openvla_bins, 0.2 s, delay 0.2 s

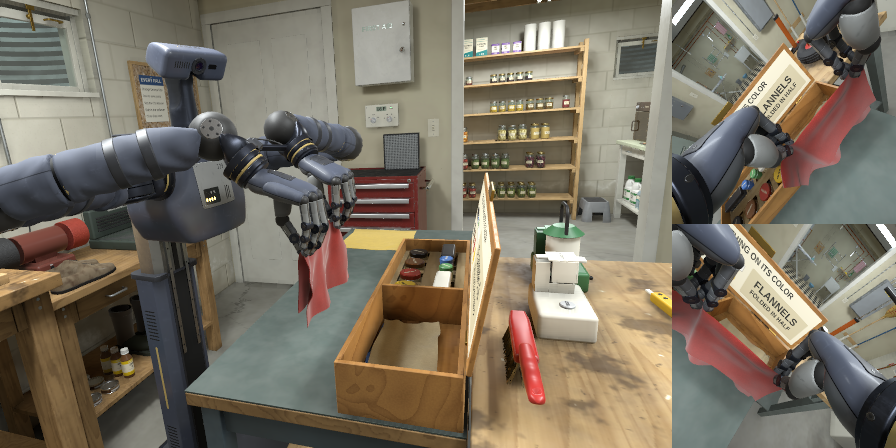R -44 34 672, 20 96 20, 97 -17 -16, 0, tips 15 34 124, 21 47 125, 6 50 125, -13 47 122, -27 49 109. L 0 -7 821, 20 96 20, -77 3 63, 0, tips 16 -43 124, 22 -54 127, 3 -48 126, -12 -47 122, -28 -49 110. Base. Camera 432, -7 -97 -25

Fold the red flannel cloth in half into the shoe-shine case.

128 128 128 128 128 128 0 128 128 128 128 128 128 128 128 128 128 128 128 128 128 128 128 128 128 128 128 128 0 128 128 128 128 128 128 128 128 128 128 128 128 128 128 128 128 128 128
